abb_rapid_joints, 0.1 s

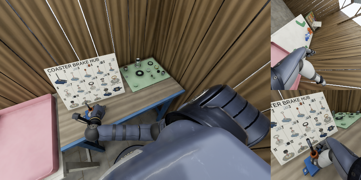R joints 9 0 -55 96 -48 -83 134, 494 23 915, 67 33 -67, 45 -89 1, 14, tips 15 26 124, 16 66 125, 6 45 63, -10 43 56, -22 42 51. L joints 28 16 24 143 -5 -95 114, 476 443 1339, 100 1 7, -2 -92 40, 96, tips 15 12 123, 21 -106 124, 4 -106 125, -13 -107 122, -28 -104 102. Torso joints 817. Base. Head -36 55. Camera 108 -44 1518, 47 -34 -82, -59 -80 0
T_ROB_R: MoveAbsJ [9.4,-0.2,-55.1,95.5,-47.9,-83.4,134.0], vmax, fine, tool0;
T_ROB_R: g_MoveTo 14.5;
T_ROB_R: Set_thumb [14.6,26.1,124.1];
T_ROB_R: Set_index [15.6,66.4,125.4];
T_ROB_R: Set_middle [6.3,44.7,62.8];
T_ROB_R: Set_ring [-9.8,42.8,55.5];
T_ROB_R: Set_little [-21.9,42.2,50.7];
T_ROB_L: MoveAbsJ [27.6,16.0,24.5,142.8,-5.3,-95.1,113.8], vmax, fine, tool0;
T_ROB_L: g_MoveTo 96.0;
T_ROB_L: Set_thumb [15.0,12.0,123.1];
T_ROB_L: Set_index [21.1,-105.7,124.2];
T_ROB_L: Set_middle [4.0,-106.2,125.3];
T_ROB_L: Set_ring [-12.6,-106.9,121.5];
T_ROB_L: Set_little [-28.2,-104.4,102.2];
Set_torso [817.4];
Set_base [0.0,0.0,0.0];
Set_head [-36.4,54.6];

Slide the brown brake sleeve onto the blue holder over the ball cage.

T_ROB_R: MoveAbsJ [9.3,-0.4,-55.0,95.2,-48.2,-83.7,134.3], vmax, fine, tool0;
T_ROB_R: g_MoveTo 0.1;
T_ROB_R: Set_thumb [17.6,44.6,119.1];
T_ROB_R: Set_index [18.0,47.8,119.4];
T_ROB_R: Set_middle [6.3,44.7,62.7];
T_ROB_R: Set_ring [-10.0,42.6,55.7];
T_ROB_R: Set_little [-21.6,42.2,50.7];
T_ROB_L: MoveAbsJ [27.7,16.0,24.3,142.7,-5.4,-95.1,113.8], vmax, fine, tool0;
Set_head [-36.3,54.6];
